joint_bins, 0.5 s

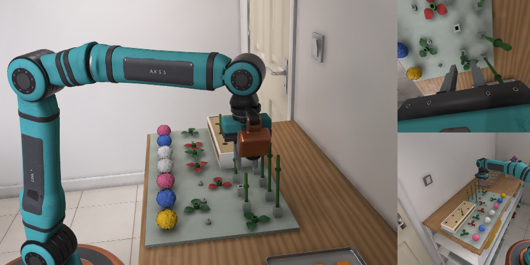R joints 18 6 88 0 86 69, 690 -205 146, 0 0 -100, 100 6 0, 30. Camera 572 -1054 595, 1 92 -39, 100 -3 -7

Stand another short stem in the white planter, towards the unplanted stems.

128 128 142 128 114 128 69
